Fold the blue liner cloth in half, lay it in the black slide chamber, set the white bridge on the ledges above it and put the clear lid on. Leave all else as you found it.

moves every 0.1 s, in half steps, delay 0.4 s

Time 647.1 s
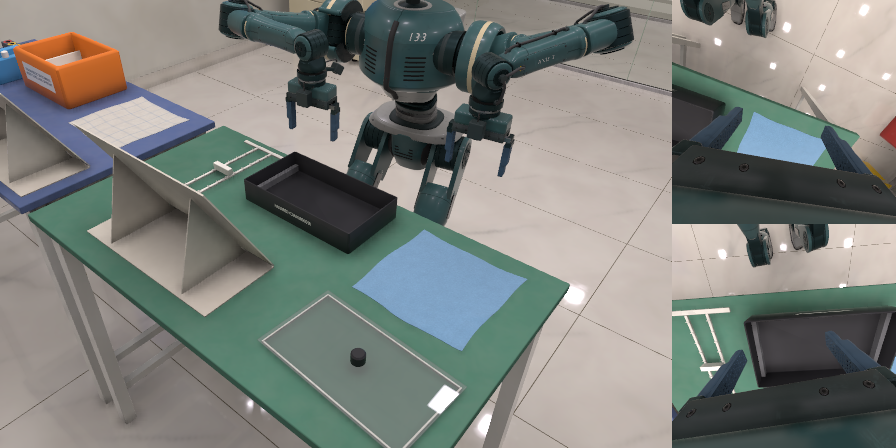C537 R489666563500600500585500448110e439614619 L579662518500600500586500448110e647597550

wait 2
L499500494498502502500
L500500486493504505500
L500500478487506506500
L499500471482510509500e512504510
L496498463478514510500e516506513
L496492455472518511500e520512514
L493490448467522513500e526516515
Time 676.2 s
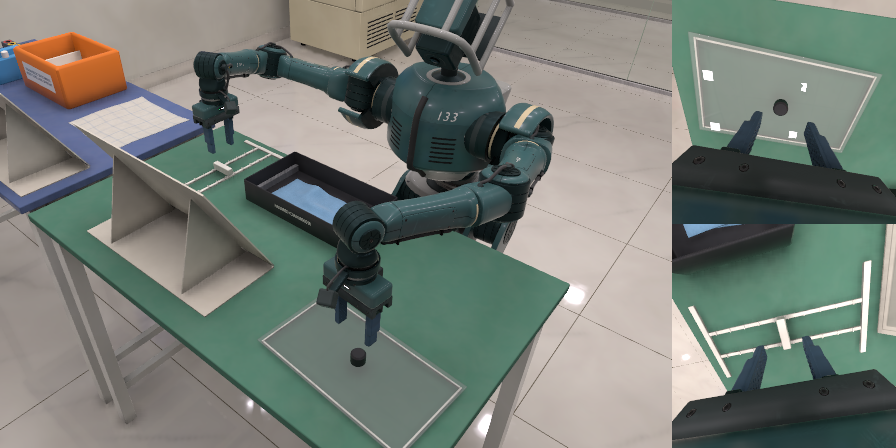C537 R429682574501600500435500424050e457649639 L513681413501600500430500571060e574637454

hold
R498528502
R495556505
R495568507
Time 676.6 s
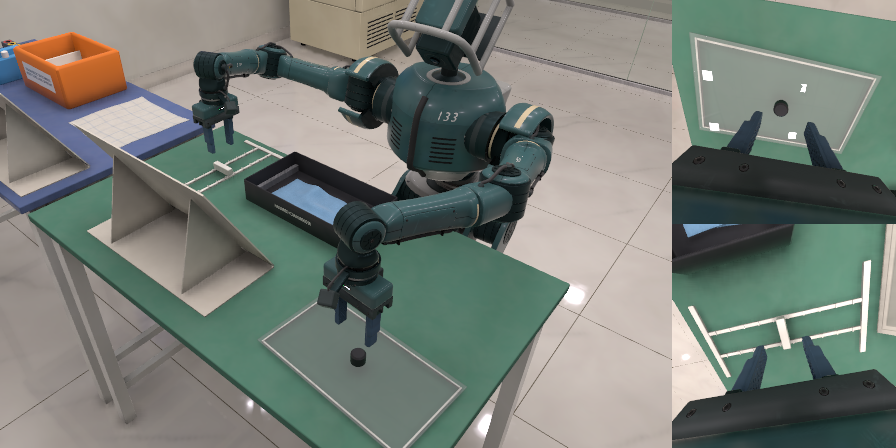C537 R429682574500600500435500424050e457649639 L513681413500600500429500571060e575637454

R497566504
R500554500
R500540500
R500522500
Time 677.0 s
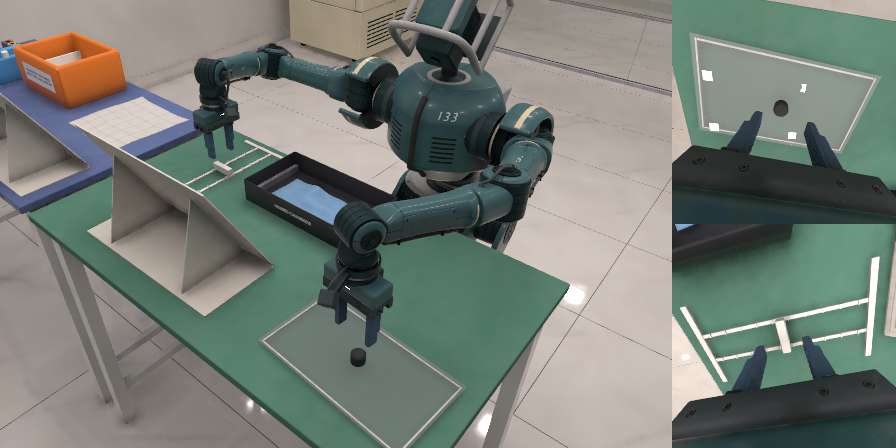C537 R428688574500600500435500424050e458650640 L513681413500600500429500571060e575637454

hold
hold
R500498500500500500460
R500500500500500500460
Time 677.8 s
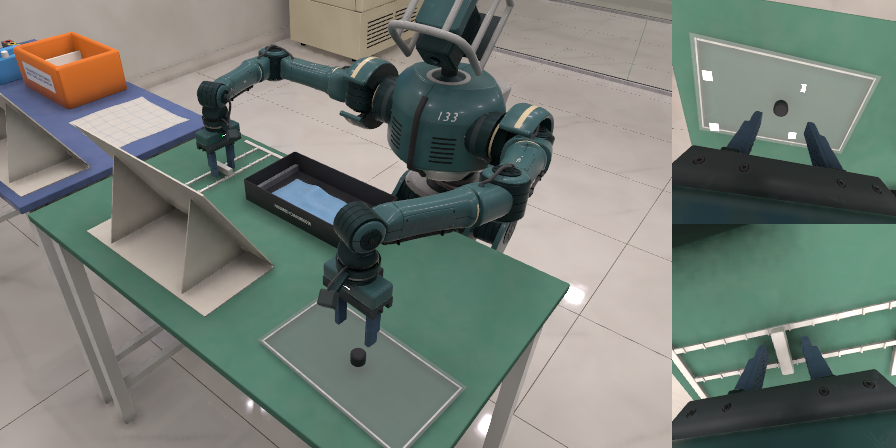C537 R428701574500600500435500424041e459652642 L513681413500600500429500571060e575637454

hold
hold
R500496500
R500474500
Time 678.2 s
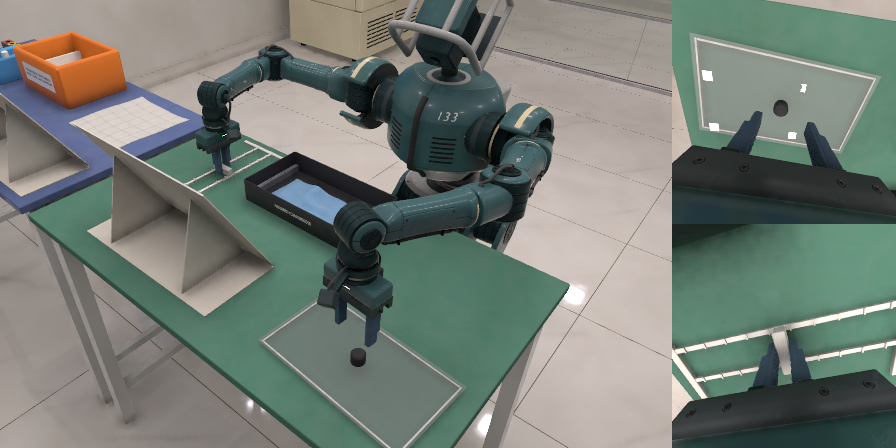C537 R428701574500600500435500424015e459652642 L513681413500600500429500571060e575637454

R500446502
R498420502
R495408507500502500500
R479416527500512500500
R465438549500524500500
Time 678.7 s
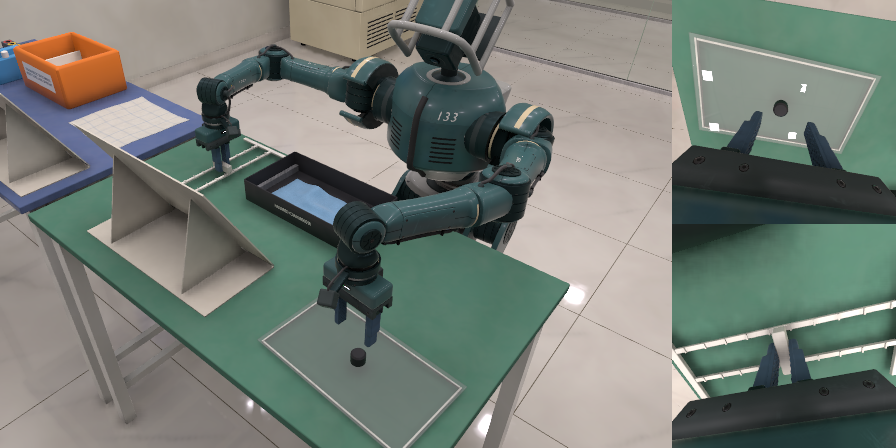C537 R428698574500600500435500424015e459652642 L513681413500600500429500571060e575637454

R457466560500532500500
R462492556502534500500
R483502538502536500500
R508504514500536500500
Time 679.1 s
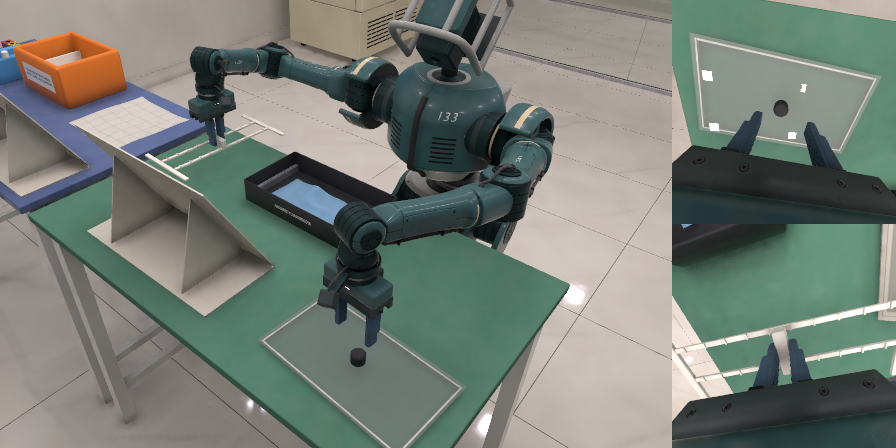C537 R425679579500600499430500428015e458650641 L513681413500600500429500571060e575637454

R538502482500536500500
R562502460500536500500
R576500448500536500500 L500500498
R578500444500536500500
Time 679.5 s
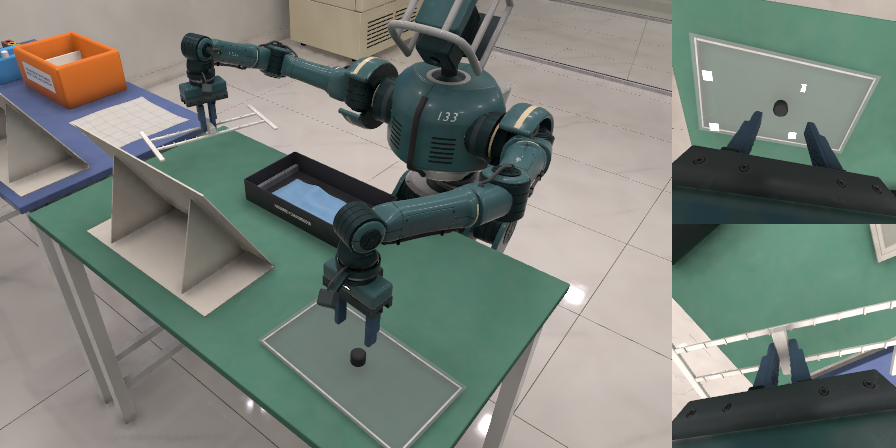C537 R419676588500600500416500446015e460650644 L513681413500600500429500571060e575637454

R581500441500536498500
R581502441500536498500
R579502442500536498500
R581500441498536498500e478484460
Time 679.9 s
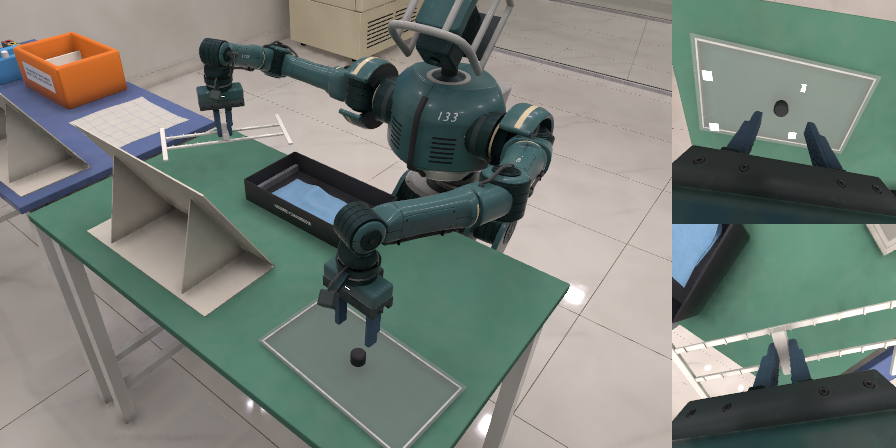C537 R431677581500600500404500471015e460650644 L513681413500600500429500571060e574637454

R581500441498536500500e475478453
R579500442500536500500e474476441
R581502441500536498500
R581500441498536498500
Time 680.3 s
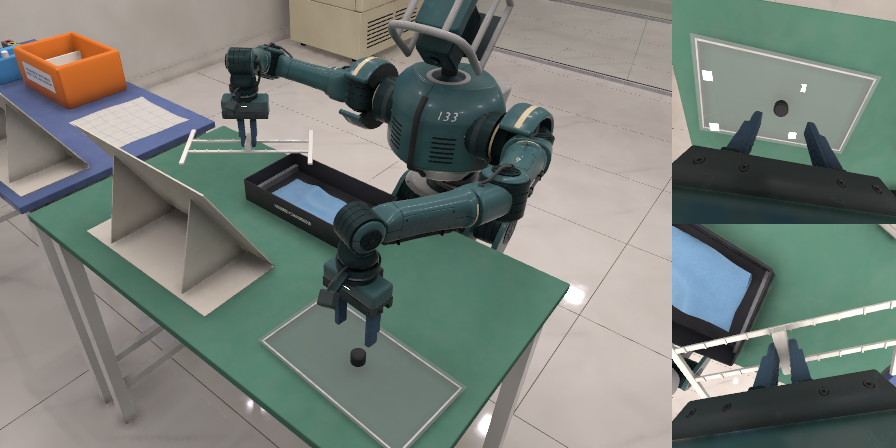C537 R450677567500600501400500502015e456649638 L513681413500600500429500571060e574637454

R579500442498536500500
R579500442500536500500
R579500442500536498500
R576500444500536498500e497462408
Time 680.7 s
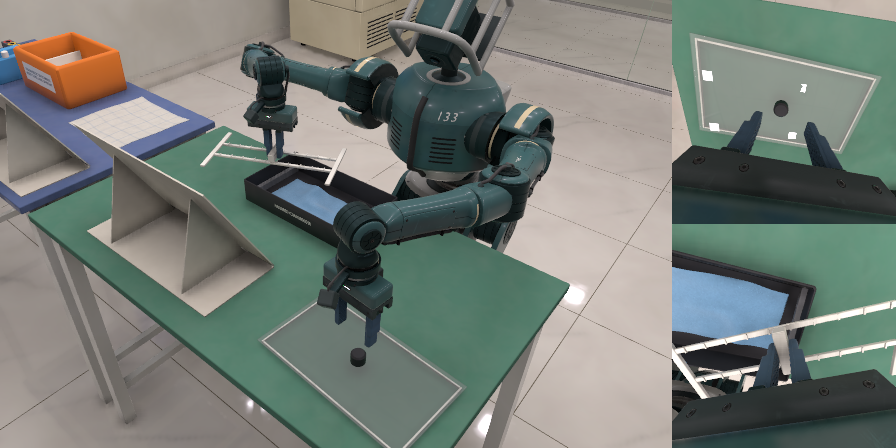C537 R467677554500600500404500529015e450644625 L513681413500600500429500571060e574637454

R565500452498530500500e505464420
R551500462498524500500
R528500478
R507500493500504498500
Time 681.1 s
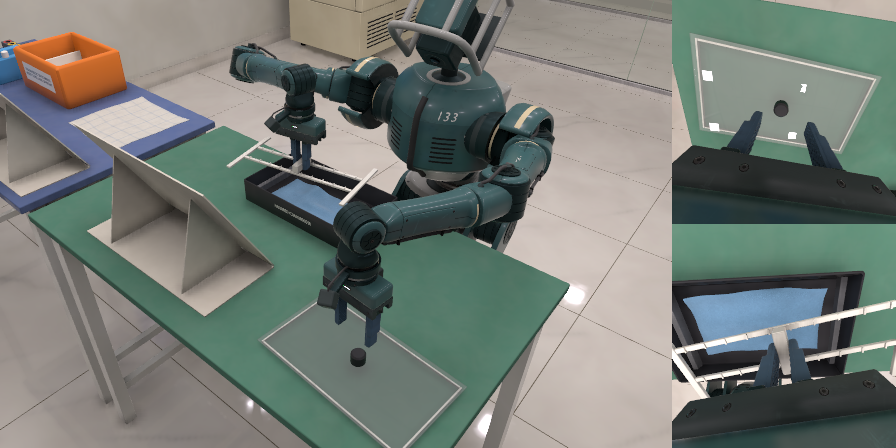C537 R482677543500600500414500550015e446638606 L513681413500600500429500571060e574637454

R500500500
hold
hold
hold
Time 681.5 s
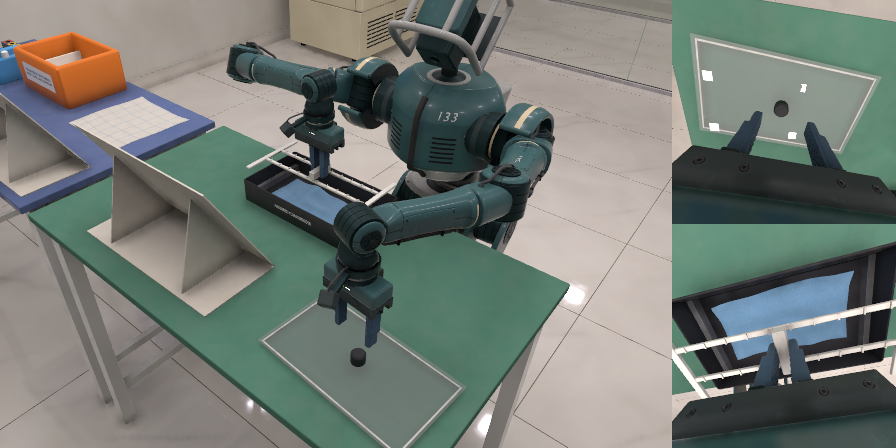C537 R493677534500600500423500564015e447633592 L513681413500600500429500571060e574637454

hold
R498516500500500502500
R496534501
R496542501
R498544502
R500544500
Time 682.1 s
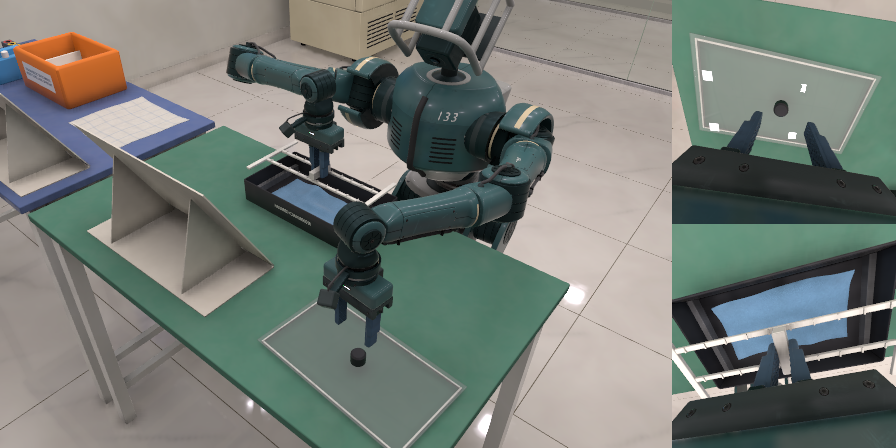C537 R493677534500600500424500565015e447633592 L513681413500600500429500571060e574637454

R500544500
R500538500
R500528500
R500514500
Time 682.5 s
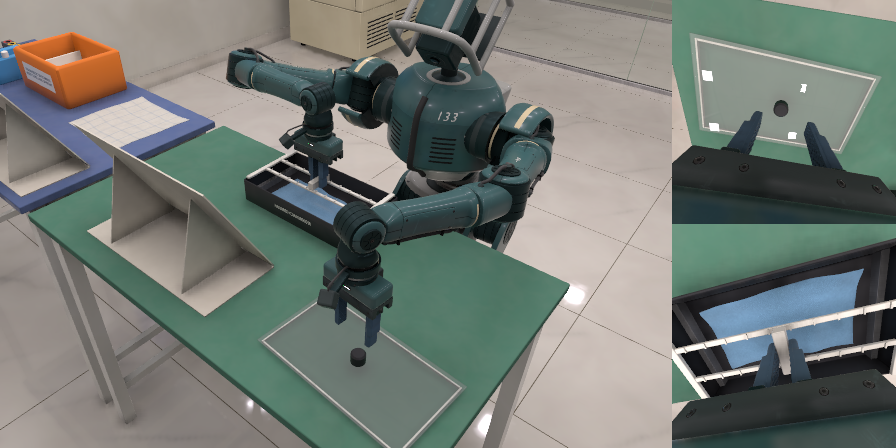C537 R493686534500600500424500565015e446637592 L513681413500600500429500571060e574637454

R500504500
hold
hold
R500502500500500500521
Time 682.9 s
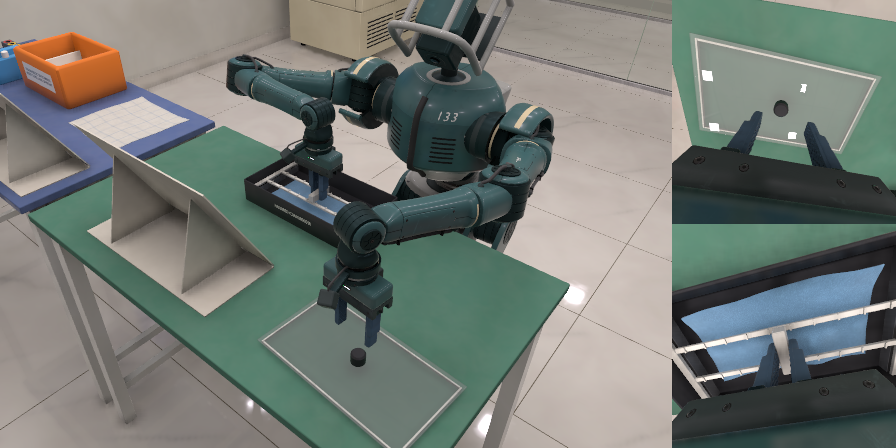C537 R493694534500600500424500565015e445641592 L513681413500600500429500571060e574637454

hold
hold
hold
hold
hold
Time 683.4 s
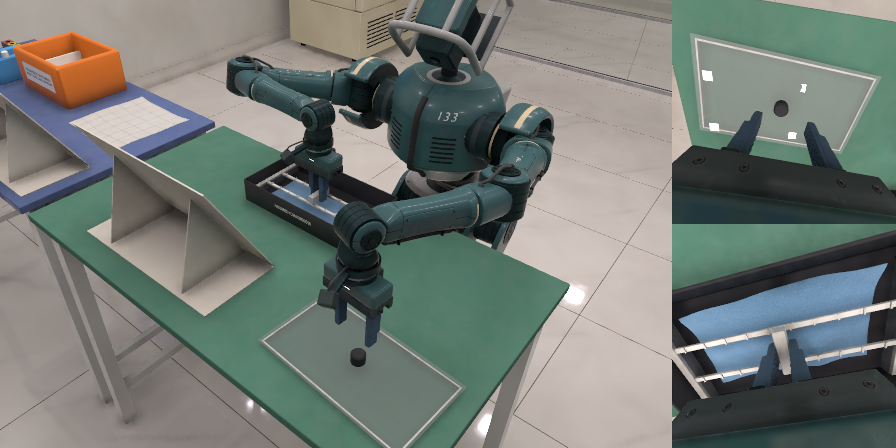C537 R493695534500600500424500565019e445641592 L513681413500600500429500571060e574637454

R500490500
R500474500
R500456500
R500442500
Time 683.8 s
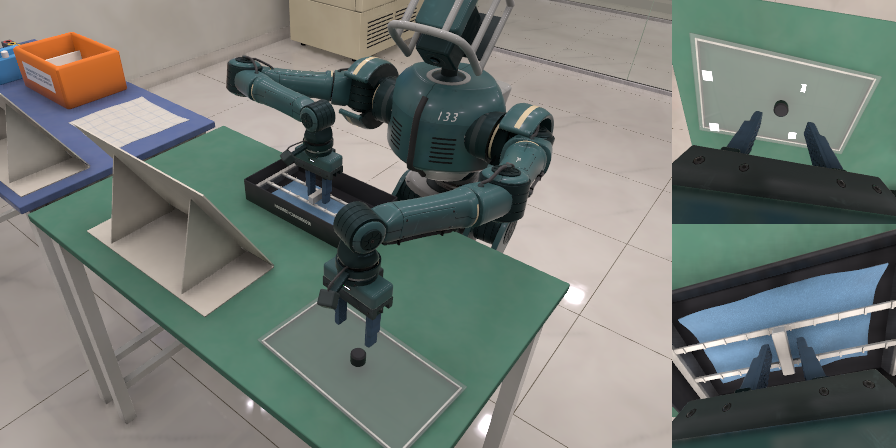C537 R493695534500600500424500565036e445641592 L513681413500600500429500571060e574637454

R500434500
R500438500e508466501
R500454500
R500480500
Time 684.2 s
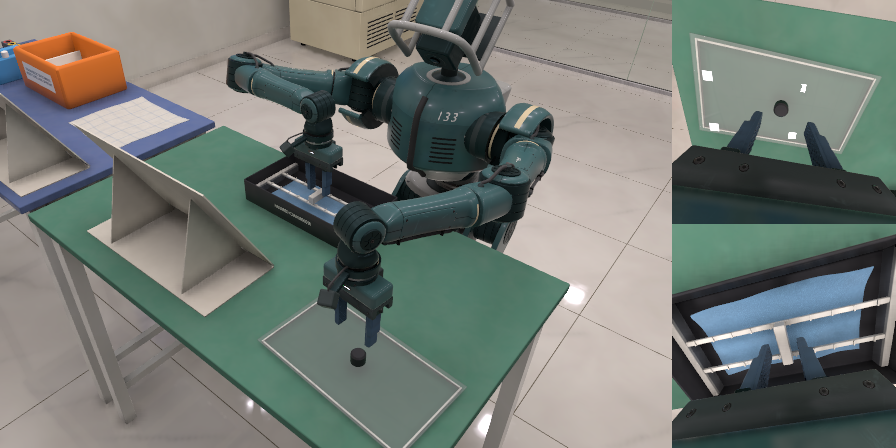C537 R493688534500600500424500565036e445639592 L513681413500600500429500571060e574637454

R500496500
hold
hold
R464498520 L502510502500498500500
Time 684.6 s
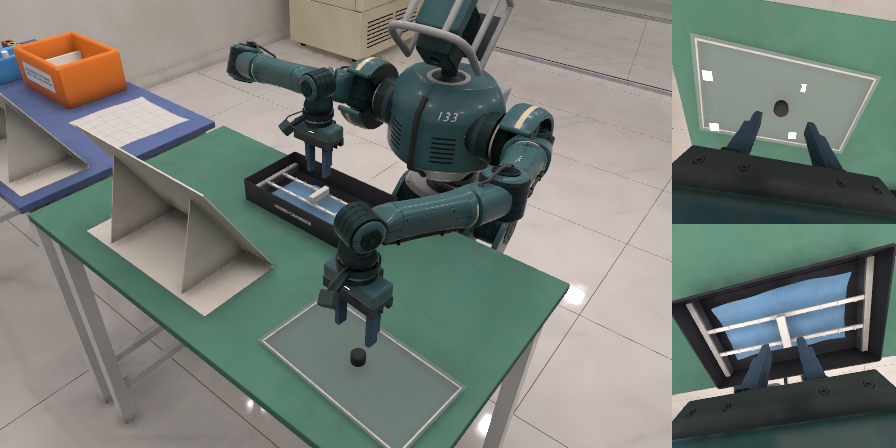C537 R493676534500600500424500565036e447633593 L513681413500600500429500571060e574637454

R430496543 L504520503
R414496554 L504526503500498500500
R409496556 L504530503500498500500
R407496557 L504534501500498500500
R407494559 L504534501500498500500
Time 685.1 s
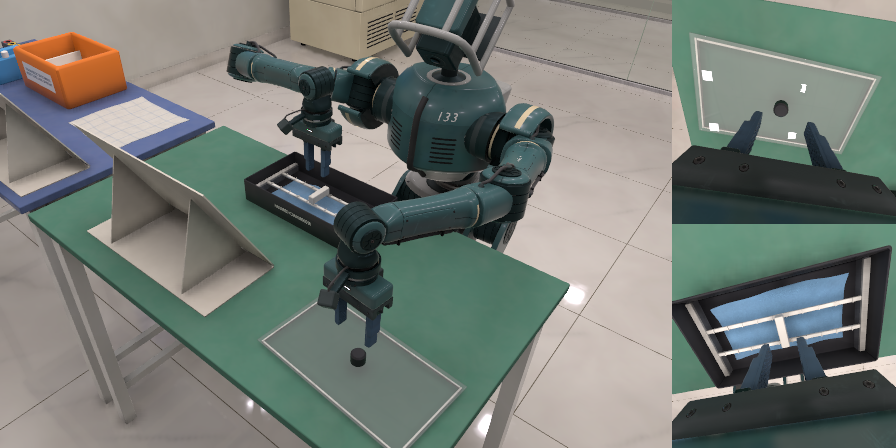C537 R492676535500600500424500565036e446634596 L513681413500600500429500571060e575637453

R407494557 L502530502
R405494557 L502530500
R405494559 L502528500
R407494557 L500524500
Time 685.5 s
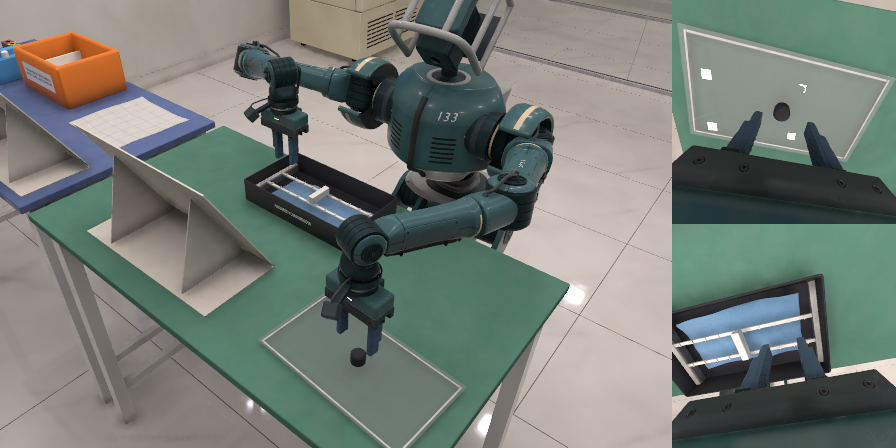C537 R473675547500600500424500565036e448641617 L514687413500600500428500569060e577640452

R409496556 L500522500
R410496554 L500520500
R426496544 L500514500
R443496535 L500510500
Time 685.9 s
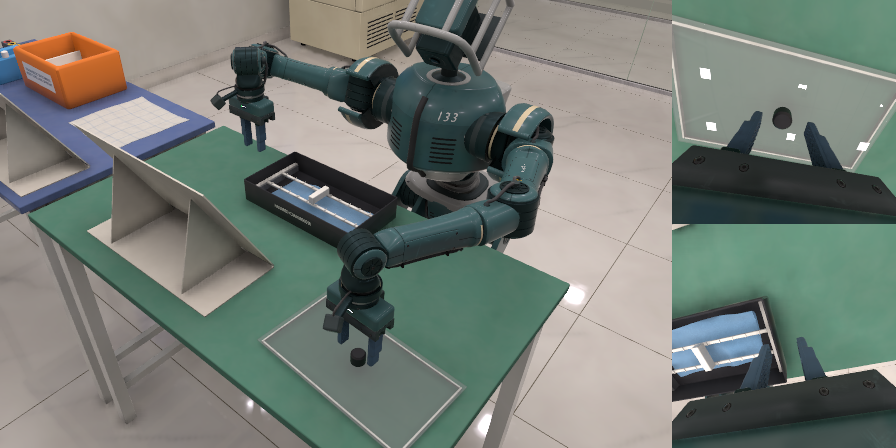C537 R453674560500600500424501565036e453646632 L514694413500600500427500569060e579643451

R469498517 L500506500
hold
hold
R500500500
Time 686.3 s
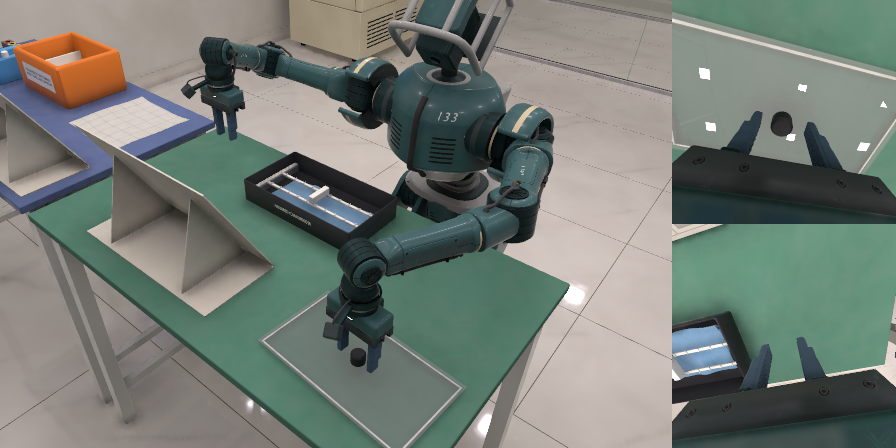C537 R434673572501600500424501565036e456648638 L514698414500600500427500569060e579645450

hold
hold
L500500500500500500460
L500500500500500500460
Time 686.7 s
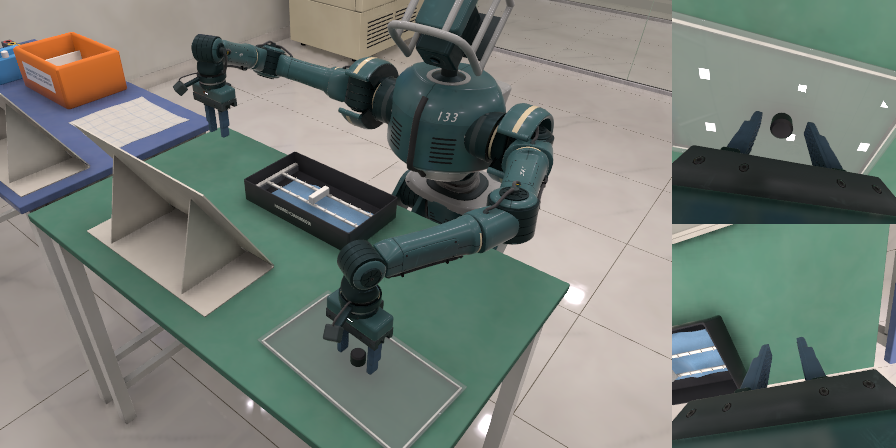C537 R428673576500600500424500565036e456649638 L514699414500600500427500569060e579645450

L500500500500500500460
L500500500500500500460
L500500500500500500460
L500500500500500500467
L498500502
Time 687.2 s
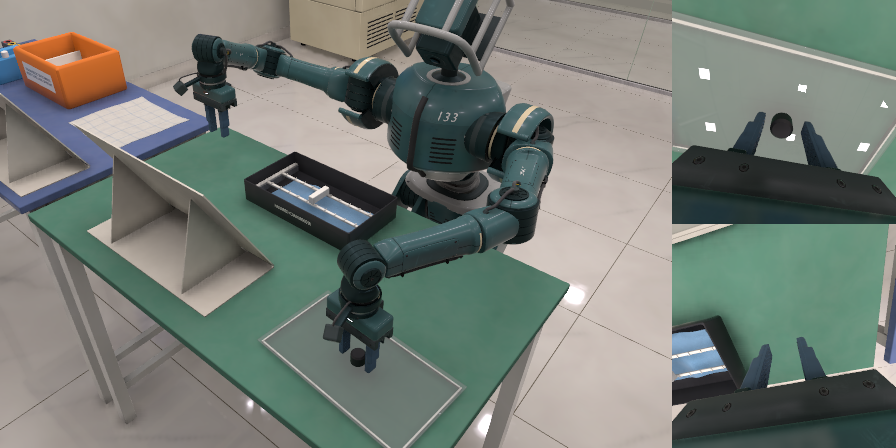C537 R428673576500600500424500565036e456649638 L514699414500600500427500569046e579645450

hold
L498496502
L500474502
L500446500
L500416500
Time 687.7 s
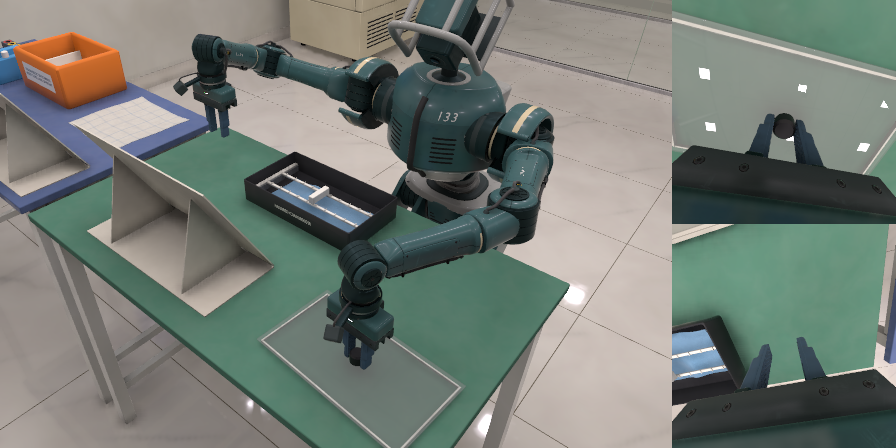C537 R428673576500600500424500565036e456649638 L514699413500600500427500569028e579645450

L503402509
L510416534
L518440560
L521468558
